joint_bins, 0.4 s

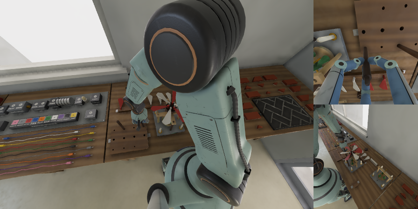R joints -40 27 125 -6 25 -10, 301 260 122, 0 1 -100, 57 82 1, 9, tips 0 -12 145, 12 7 145, -10 5 145. Torso joints 318. Base. Camera 35 200 754, 51 -7 -86, -15 -99 0

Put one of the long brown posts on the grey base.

128 121 127 130 136 126 44 128 128 128 128 128 128 128 128 128 128 128 128 128
